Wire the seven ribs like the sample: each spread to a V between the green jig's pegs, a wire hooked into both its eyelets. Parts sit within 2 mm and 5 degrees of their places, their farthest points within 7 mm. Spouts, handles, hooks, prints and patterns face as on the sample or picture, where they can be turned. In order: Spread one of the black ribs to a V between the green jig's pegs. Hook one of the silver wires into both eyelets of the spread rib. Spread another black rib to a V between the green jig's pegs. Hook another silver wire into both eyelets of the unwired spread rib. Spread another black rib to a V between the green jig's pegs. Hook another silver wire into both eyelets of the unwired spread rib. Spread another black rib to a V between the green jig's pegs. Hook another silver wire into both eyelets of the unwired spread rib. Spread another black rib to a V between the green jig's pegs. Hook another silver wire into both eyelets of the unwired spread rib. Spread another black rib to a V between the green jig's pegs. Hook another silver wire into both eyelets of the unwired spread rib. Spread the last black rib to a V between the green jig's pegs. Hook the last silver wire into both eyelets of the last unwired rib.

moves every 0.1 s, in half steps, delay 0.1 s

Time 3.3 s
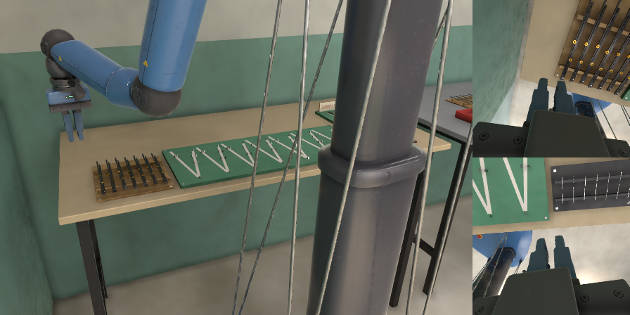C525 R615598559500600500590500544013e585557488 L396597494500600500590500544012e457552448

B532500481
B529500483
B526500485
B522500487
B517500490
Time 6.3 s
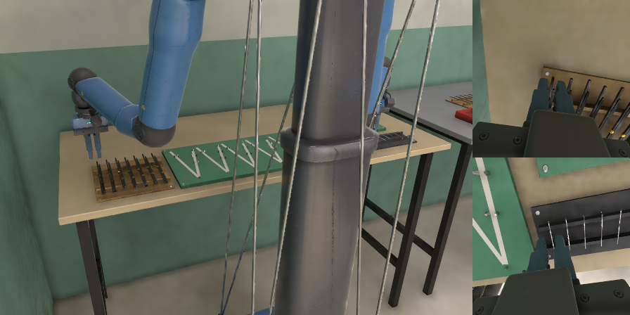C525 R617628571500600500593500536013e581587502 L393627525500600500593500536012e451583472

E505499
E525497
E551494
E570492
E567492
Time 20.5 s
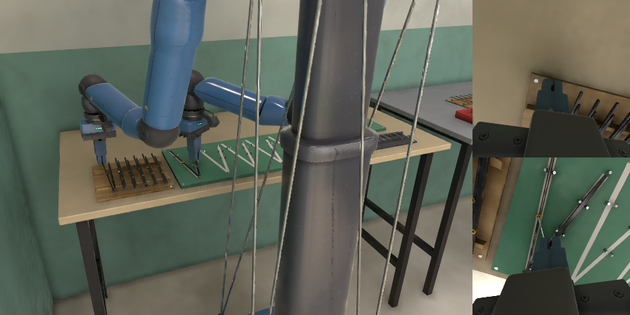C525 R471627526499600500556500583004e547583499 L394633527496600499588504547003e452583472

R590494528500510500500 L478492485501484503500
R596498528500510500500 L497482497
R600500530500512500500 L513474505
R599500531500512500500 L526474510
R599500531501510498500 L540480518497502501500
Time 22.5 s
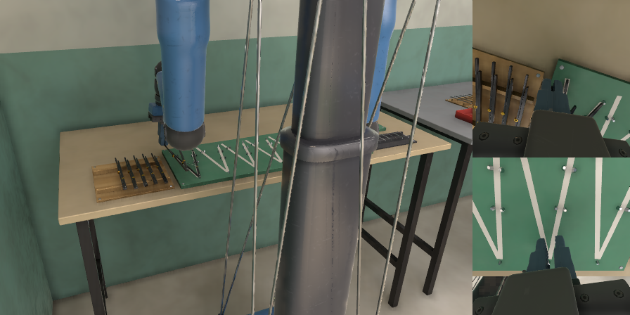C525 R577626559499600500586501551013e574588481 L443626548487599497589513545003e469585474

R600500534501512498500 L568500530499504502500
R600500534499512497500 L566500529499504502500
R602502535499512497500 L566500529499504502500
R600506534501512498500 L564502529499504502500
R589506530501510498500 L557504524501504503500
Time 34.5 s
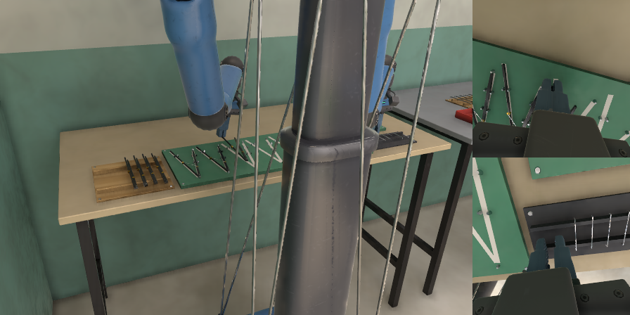C525 R622628573500600499592501539013e583587505 L489627567483598496591517539003e482579490

R534502511 L530502511502502501500
R517500506 L513500505500502500500
hold
hold
hold
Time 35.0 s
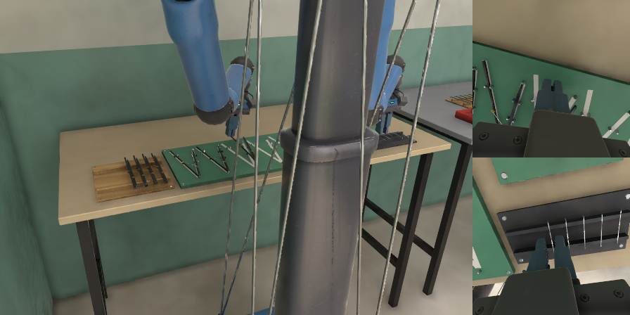C525 R629628576500600500593500536013e587585509 L495627569483598497591517538003e485577494

hold
hold
R501506498 L501508498
R501510498 L500516496500498500500
R498512499 L499516497
R498512499 L498514499
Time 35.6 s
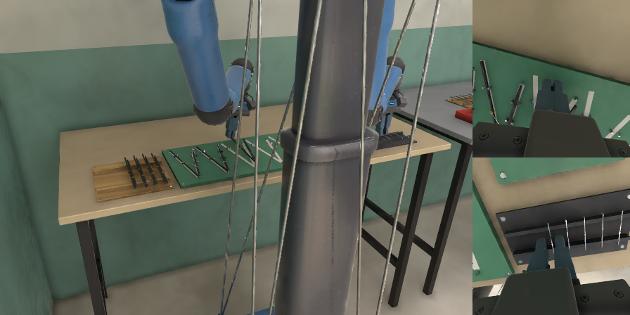C525 R629629576500600500593500536013e587585509 L495629569483598496591517538003e485577493

R500510500 L489508496503494499500
R502508501 L480502490504486500500
R500506500 L473496486504482501500
R498506499 L472496485503482499500
L482506491503490486500
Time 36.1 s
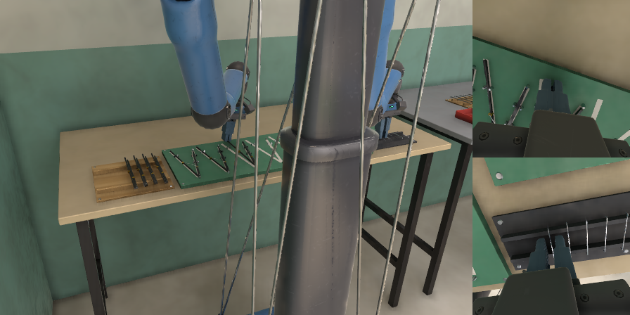C525 R629632576500600500593500536013e587585509 L490631566483599497586516548003e482579490

R500502500 L493516495505496476500
R500502500 L498516499504500478500
R500502500 L500510500504500484500
L500504500
L500500500501500498500
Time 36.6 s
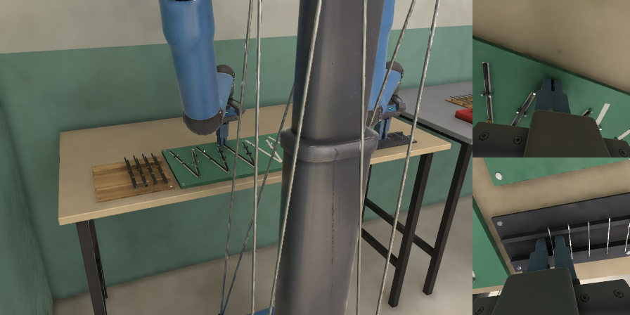C525 R629633576500600500593500536013e587585509 L488634565499600500586501551003e479581486

hold
R500500500500500500487 L500500500500500500510
hold
hold
hold
hold
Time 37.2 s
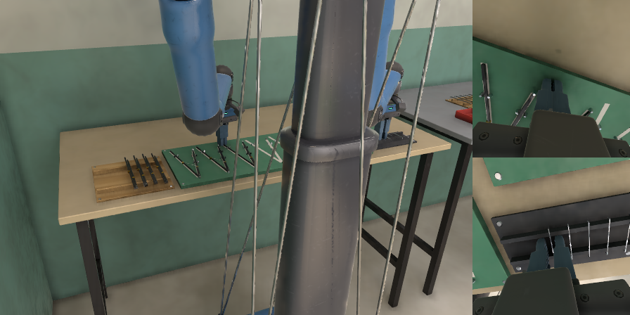C525 R629633576500600500593500536005e587585509 L488634566500600500586500551010e479581486

hold
R500496500 L500498500
R500488500 L500488500
R494480498 L496476499
R479476492500498500500 L488472493
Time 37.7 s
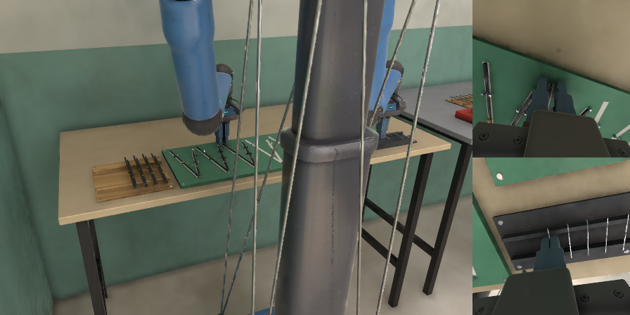C525 R628631576500600500593500536000e587585509 L488632566500600500586500551013e478581486

R462474488500494500500 L476472489500502500500
R443478482500492500500 L463476484
R425486478500490500500 L452484480498504499500
R411492475500486500500 L445492477
R406498473499486502500 L441498475500504500500
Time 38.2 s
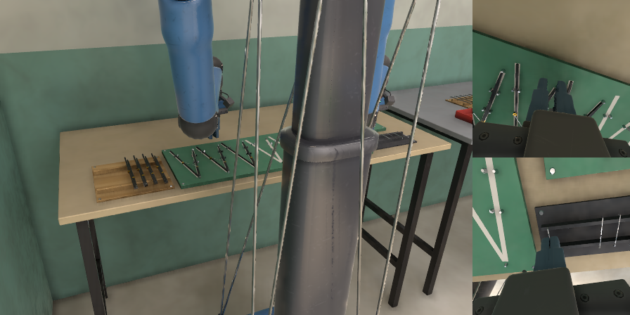C525 R611626571501600500590499545000e579588500 L477626561500600500587500549013e475583482

R404500470499486502500 L442500473
R403500469500486500500 L442500473500504500500
R402500471500486500500 L440500473499504502500
R404500472501486503500 L439500475499504502500
R404502472501486503500 L441500475500504500500
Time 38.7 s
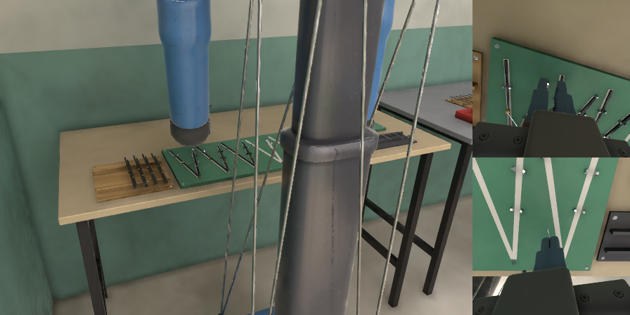C525 R586626563501600500583499555000e575588488 L462626554500600500589500546013e471584477

R403502474499484502500 L441500475500504500500
R401500473499484502500 L441498475499504502500
R402500471499486502500 L441500475499504502500
R402500471499486502500 L440500473500504500500
R401500473499486502500 L439500475
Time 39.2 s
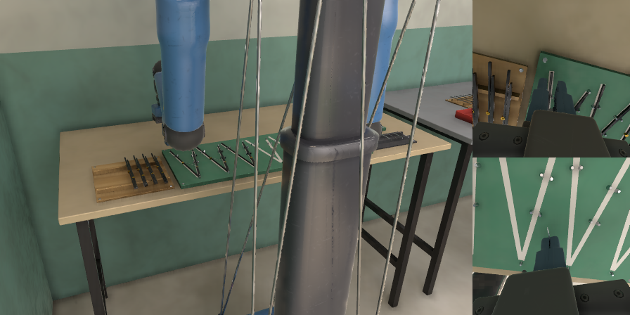C525 R560626555501600500575499566000e577588480 L445626547500600500590500543013e468585473

R401500473499486502500 L439500475500504500500
R403500474499486502500 L441500475499504502500
R401500473499486502500 L441498475499504502500
R401502473499486502500 L441498475
R401504473499486502500 L439500475500504500500
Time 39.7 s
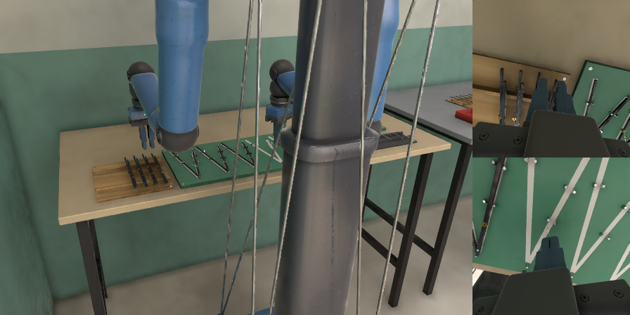C525 R532626547501600500565499576000e578588484 L429626540500600500592500539013e464585471

R403506474499486502500 L441502475
R414508478499488502500 L448504478499502502500
R428510481499490502500 L458504482499502502500
R447508486499492502500 L471502487500502500500
R467506492499494502500 L482502491500502500500
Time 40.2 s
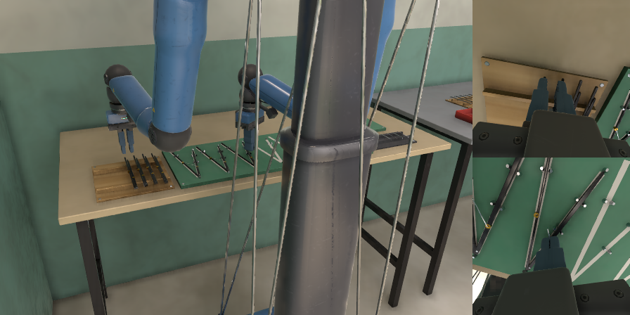C525 R509629540501600500555500583000e570588493 L414627534500600500593500537013e460585471

R484504498 L493500497
hold
hold
L500500500
L500502500
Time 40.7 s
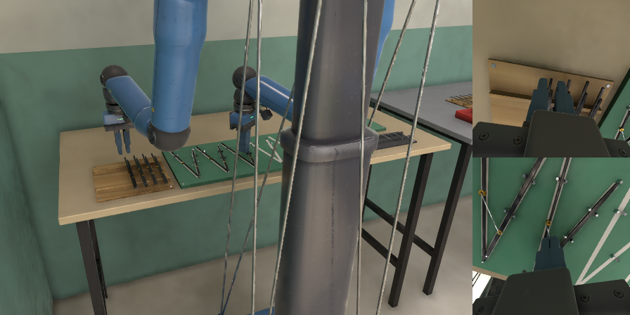C525 R507629540500600500554500584000e569588494 L413627534500600500593500536013e459585471

R500508500 L500510500
R500516500500502500500 L500520500
R500514500 L500522500
R500510500 L501518498
R503506499 L500512500
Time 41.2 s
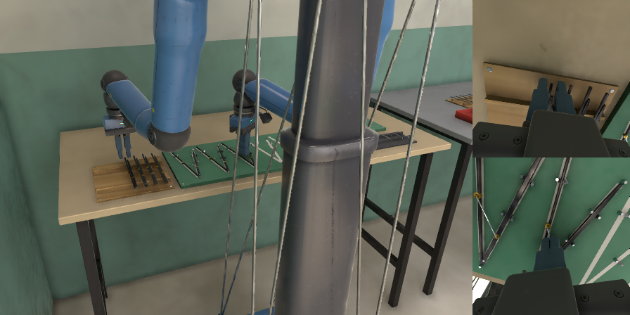C525 R506632540500600500555500584000e570588493 L413632534500600500593500536013e460585470

R501504498 L500506500
hold
R500500500
R500498500500500500510 L500500500500502500487
R500498500500500500507
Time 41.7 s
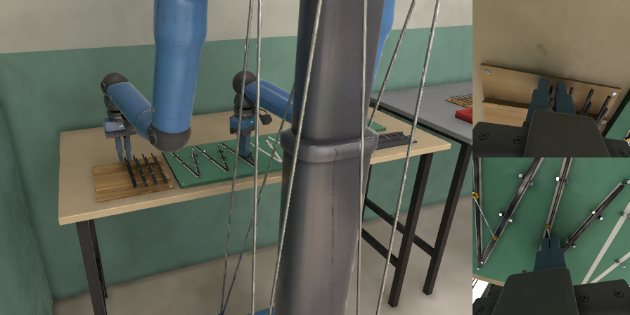C525 R507633540500600500555500584000e570588493 L413633534500600500593500536013e460585470

hold
hold
hold
hold
hold
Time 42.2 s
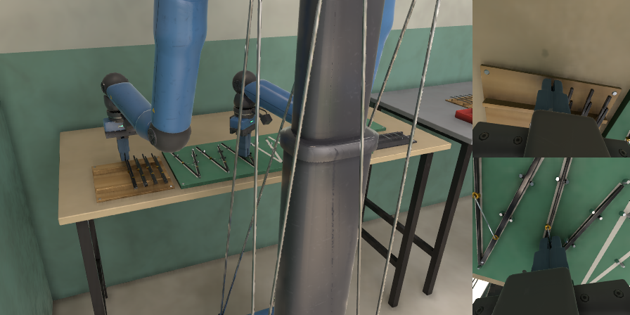C525 R507633540500600500555500584004e570588493 L413633534500600500594500535003e460585470

R502490501 L496502499499496504500
R506480502500502500509 L491502495497492507500
R516478504500504500500 L478502490500486506500
R528478506500506500500 L468502483500480504500
R546480509500512500500 L461502479501474503500
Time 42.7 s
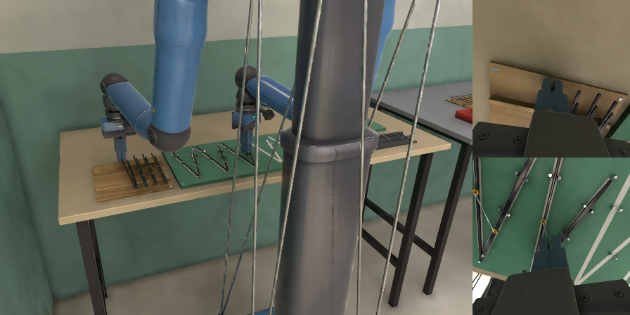C525 R509629541500600500557500582004e570588493 L409633532497600499590504543003e460585470

R557486513500516500500 L462500477501474503500
R567494515501518498500 L476490484499484502500
R573498515501518498500 L497480497
R577500517500520500500 L518474509499502502500
R577500517500520500500 L536476518499504502500
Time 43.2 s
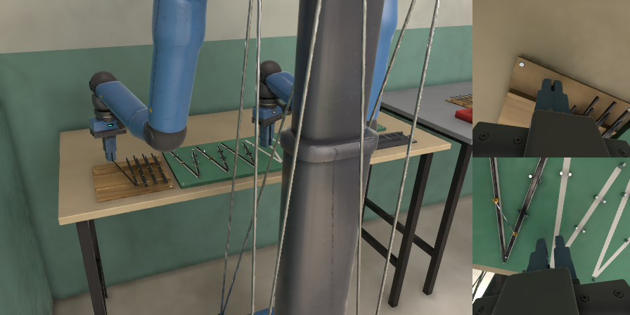C525 R529626545500600500571501571013e578588485 L405629529495600498583505555003e458585470

R575500516501520498500 L556480526499506504500
R575500518501520498500 L573486534499508504500
R575500518501518498500 L583494540499508504500
R575500518501518498500 L591498543498510506500
R575500516501520498500 L594498545498510506500
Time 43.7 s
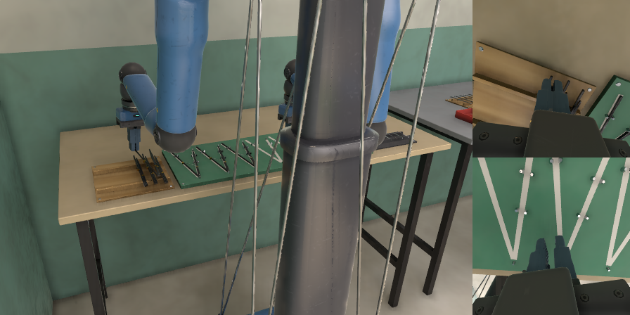C525 R548626549500600500581500558013e580588479 L422626538491600497586509550003e463585470

R575500516500520500500 L592498546500510504500
R575500518500520500500 L592500546500510504500
R575500518501518498500 L591500543498510506500
R565502514501516498500 L579500539499508504500
R553502512501514498500 L567500532499506502500
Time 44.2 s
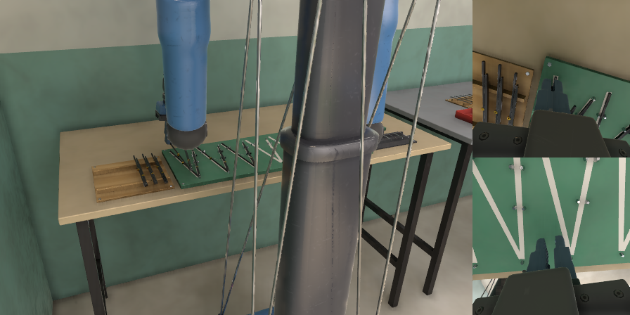C525 R569626554500600500591500542013e576587477 L448626550484599497590516541003e470585474

R539500511501510498500 L547500522499506502500
R525500507501506498500 L529500513
R512500502 L514500508
hold
hold
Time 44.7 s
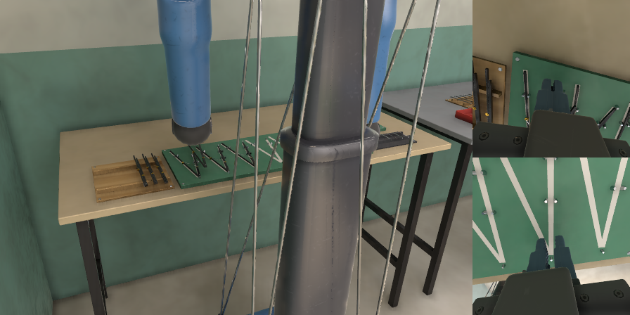C525 R576627556500600500593500536013e575588478 L458626555483599497591517538003e472584478

hold
B501498500
B501491500
B500481500
L504498501 B500471500
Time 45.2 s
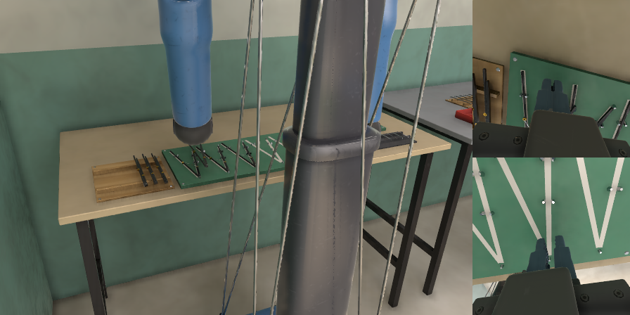C525 R578626556501600500593499536013e576588479 L459626556484599497591516538003e474584479

B500462500
B500455500
L504498501499500502500 B499451500
B500449500
B500447500
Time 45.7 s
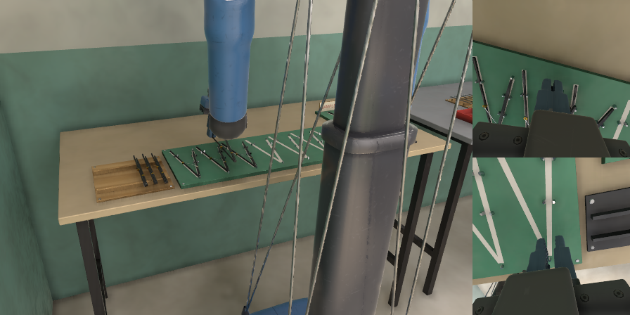C525 R604627566500600500593500536013e602588488 L485626565483598497591517538003e500584489

B500447500
B500449500
B500454500
B500460500
B500467500
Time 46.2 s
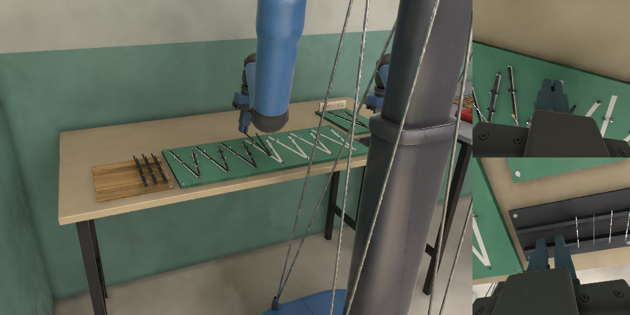C525 R629627576500600500593500536013e627588498 L511626575482598497591518538003e525584499

B500475500
B500485500
B500494500
hold
hold
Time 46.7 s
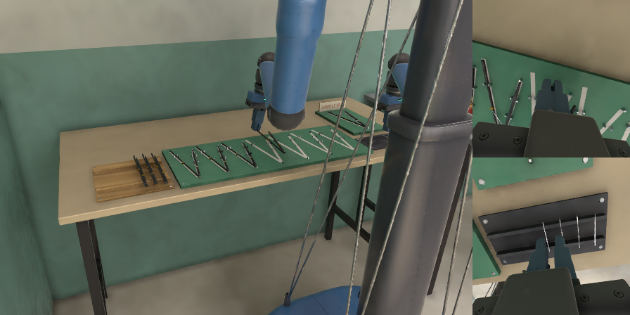C525 R636627579500600500593500536013e634588501 L518626578482598497591517538003e532584502

hold
hold
hold
hold
hold
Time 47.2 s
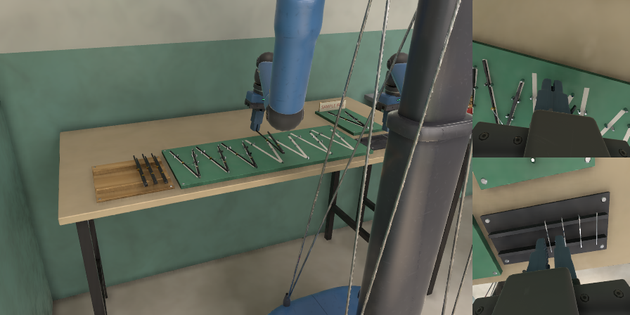C525 R636627579500600500593500536013e634588501 L517626578483598497591517538003e532584501

hold
R496506499 L496506494
R496514499 L493512491
R497516497 L496516494
R497516497 L499518497
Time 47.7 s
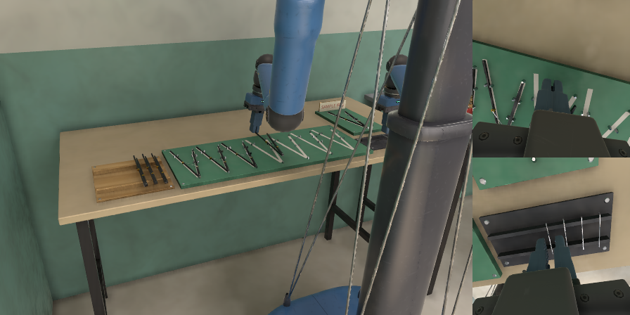C525 R635629578500600500593500536013e634587500 L516628577483598497591517538003e532584500

R496512499 L499518497
R498510499 L497516497500498500500
R498508499 L489508496502492501500
R500506500 L480500490502486501500
R500506500 L473496486503482499500
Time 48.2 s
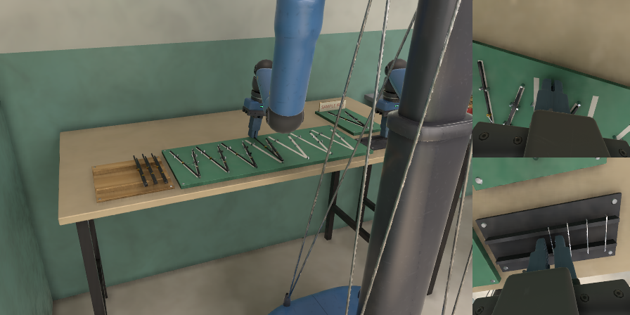C525 R635632578500600500593500536013e634587499 L514631576483598497589517542003e532585499

R500504500 L473496486503482497500
R500502500 L482506491504490489500
R500502500 L493514497506496479500
R500502500 L498516499504500478500
L500510500504500484500
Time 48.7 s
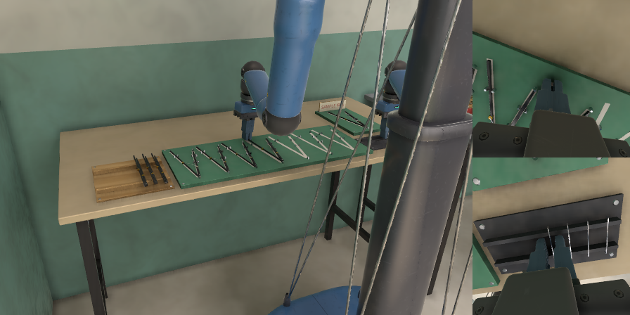C525 R635633578500600500593500536013e634587499 L510633573494600499586505551003e529585496

L500504500501500492500
R501500498
L500500500500500500500
R500500500500500500487 L500500500500500500510
hold
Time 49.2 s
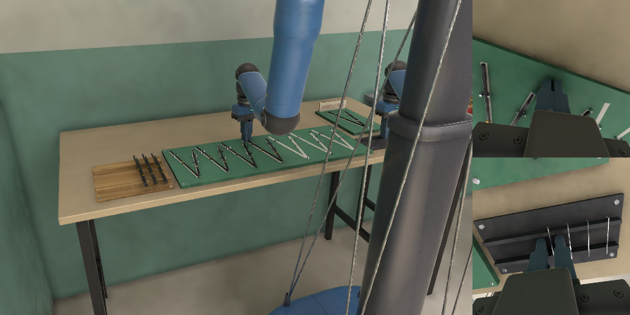C525 R635633578500600500593500536013e634587499 L510634573500600500586500551003e528585496

hold
hold
hold
hold
R500498500 L500498500
